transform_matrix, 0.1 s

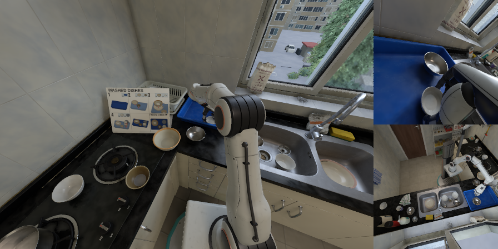R 711 73 855, 0 0 -100, 39 -92 0, 51, tips 21 16 177, 21 115 178, 9 62 105, -14 57 94, -30 56 85. Base. Camera 23 168 1480, 70 9 -71, 13 -99 0
matrix: 0.922 0.386 -0.004 0.711 0.386 -0.922 0.000 0.073 -0.004 -0.002 -1.000 0.855; gripper: 0.051; thumb: 0.021 0.016 0.177; index: 0.021 0.115 0.178; middle: 0.009 0.062 0.105; ring: -0.014 0.057 0.094; little: -0.030 0.056 0.085
base: 0.000 0.000 0.000

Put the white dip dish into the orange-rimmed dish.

matrix: 0.922 0.386 -0.004 0.711 0.386 -0.922 0.000 0.073 -0.004 -0.001 -1.000 0.856; gripper: 0.035; thumb: 0.022 0.025 0.176; index: 0.022 0.104 0.177; middle: 0.009 0.061 0.100; ring: -0.014 0.057 0.090; little: -0.029 0.057 0.081
